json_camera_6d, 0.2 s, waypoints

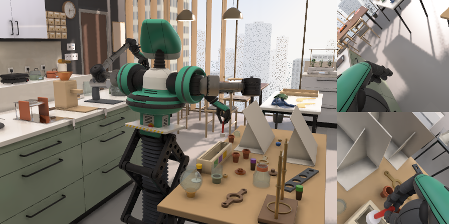R 330 59 1973, 1 98 22, 98 3 -20, 2, tips 15 38 124, 24 54 126, 6 57 125, -10 43 56, -22 42 51. L -182 -307 2355, 0 98 22, -59 18 -79, 96, tips 15 12 123, 21 -106 124, 4 -106 125, -13 -107 122, -28 -104 102. Base. Camera 1470, 0 -98 -21
{"right": {"position": [0.330, 0.059, 1.973], "rotation": [0.198, -0.216, 0.956, 0.980, 0.033, -0.195], "gripper": 0.002, "thumb": [0.015, 0.038, 0.124], "index": [0.024, 0.054, 0.126], "middle": [0.006, 0.057, 0.125], "ring": [-0.010, 0.043, 0.056], "little": [-0.022, 0.042, 0.051]}, "left": {"position": [-0.182, -0.307, 2.355], "rotation": [0.807, 0.126, -0.577, -0.591, 0.178, -0.787], "gripper": 0.096, "thumb": [0.015, 0.012, 0.123], "index": [0.021, -0.106, 0.124], "middle": [0.004, -0.106, 0.125], "ring": [-0.013, -0.107, 0.122], "little": [-0.028, -0.104, 0.102]}, "base": [0.000, 0.000, 0.000]}

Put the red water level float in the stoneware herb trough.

{"right": {"position": [0.320, 0.063, 1.954], "rotation": [0.356, -0.195, 0.914, 0.934, 0.073, -0.349], "gripper": 0.000, "thumb": [0.017, 0.050, 0.120], "index": [0.022, 0.048, 0.123], "middle": [0.006, 0.050, 0.122], "ring": [-0.010, 0.043, 0.056], "little": [-0.022, 0.042, 0.051]}, "left": {"position": [-0.183, -0.308, 2.355], "rotation": [0.807, 0.125, -0.577, -0.591, 0.174, -0.788], "gripper": 0.096, "thumb": [0.015, 0.012, 0.123], "index": [0.021, -0.106, 0.124], "middle": [0.004, -0.106, 0.125], "ring": [-0.013, -0.107, 0.122], "little": [-0.028, -0.104, 0.102]}, "base": [0.000, 0.000, 0.001]}
